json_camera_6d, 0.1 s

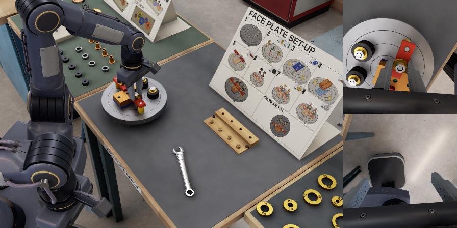R -190 232 814, 1 71 71, -35 66 -66, 110. L -120 -69 1391, 1 71 71, -62 56 -55, 26. Base. Camera 1046, -1 -71 -70
{"right": {"position": [-0.190, 0.232, 0.814], "rotation": [0.937, 0.241, -0.254, -0.350, 0.663, -0.662], "gripper": 0.110}, "left": {"position": [-0.120, -0.069, 1.391], "rotation": [0.786, 0.432, -0.442, -0.618, 0.558, -0.554], "gripper": 0.026}, "base": [0.000, 0.000, 0.000]}

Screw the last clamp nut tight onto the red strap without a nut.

{"right": {"position": [-0.190, 0.232, 0.814], "rotation": [0.937, 0.240, -0.254, -0.350, 0.663, -0.662], "gripper": 0.110}, "left": {"position": [-0.120, -0.069, 1.391], "rotation": [0.987, 0.108, -0.123, -0.163, 0.697, -0.698], "gripper": 0.026}, "base": [0.000, 0.000, 0.000]}
